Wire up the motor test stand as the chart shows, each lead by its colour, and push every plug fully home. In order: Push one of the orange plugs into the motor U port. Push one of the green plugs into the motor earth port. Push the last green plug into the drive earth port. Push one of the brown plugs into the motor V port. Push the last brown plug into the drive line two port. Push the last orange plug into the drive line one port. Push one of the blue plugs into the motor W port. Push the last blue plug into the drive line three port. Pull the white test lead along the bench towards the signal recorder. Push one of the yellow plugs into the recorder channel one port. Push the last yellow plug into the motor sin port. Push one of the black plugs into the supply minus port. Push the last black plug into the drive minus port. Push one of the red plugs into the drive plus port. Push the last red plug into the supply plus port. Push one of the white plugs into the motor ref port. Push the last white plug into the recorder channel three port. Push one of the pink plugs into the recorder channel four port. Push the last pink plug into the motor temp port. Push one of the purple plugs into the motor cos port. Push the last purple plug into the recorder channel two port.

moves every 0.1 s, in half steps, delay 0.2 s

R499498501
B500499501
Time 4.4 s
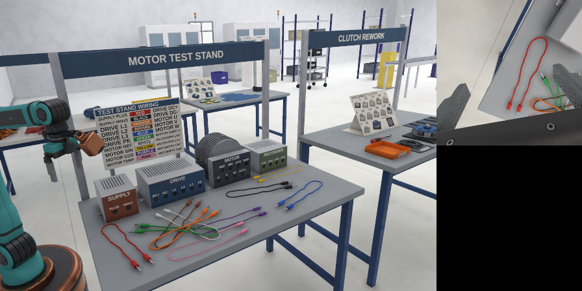C519 R354614499500600500532500595110

B501496502
B502492504
B504488507
B505485510
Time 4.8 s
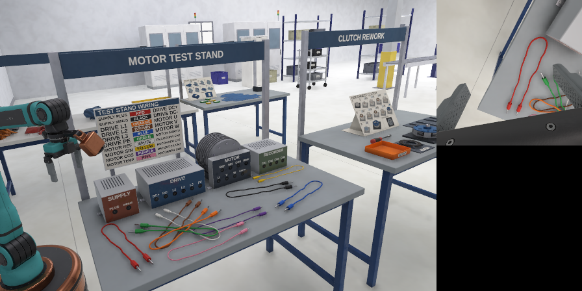C519 R354614498500600500532500595110

B506481512
B506477514
B507473517
B509470519
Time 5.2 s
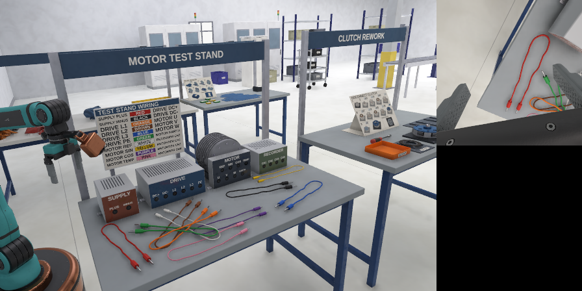C519 R356614495500600500529500596110

B511467521
B511463523
B512459525
B513456527
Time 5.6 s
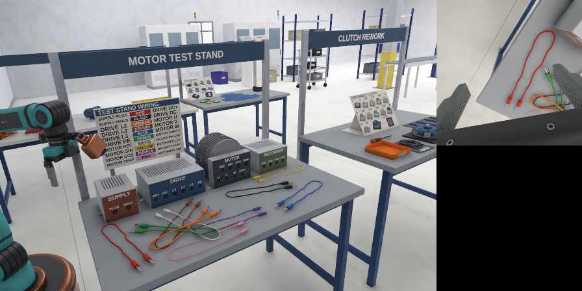C519 R359614489500600500523500597110

B514454529
B515451531
B516448533
B517445534
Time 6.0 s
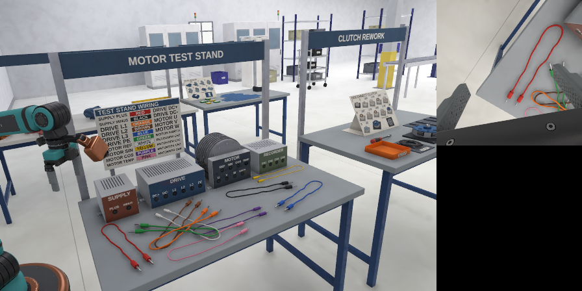C519 R362614481500600500516500599110

B518442536
B519440538
B520438539
B520436540
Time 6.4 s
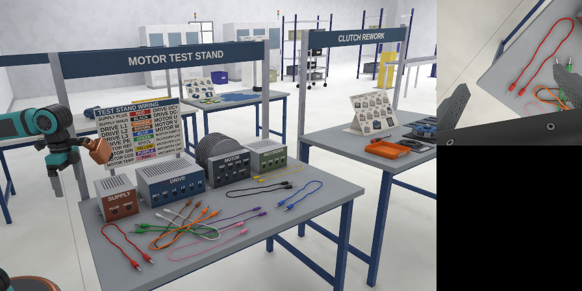C519 R370614470500600500505500600110

B521434541
B522433542
B522432543
B522430544
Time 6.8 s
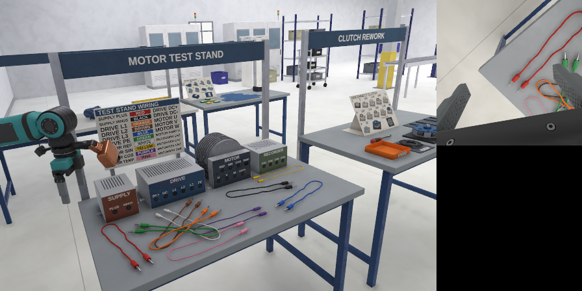C519 R379614459500600500493500600110

B523429544
B523428545
B523428546
B524427546
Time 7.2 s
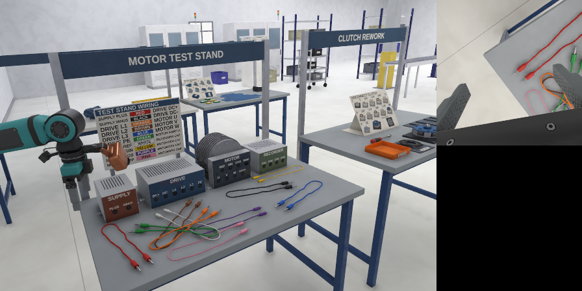C519 R389614450500600500481500598110

B524427546
B524427546
B523427546
B523427545
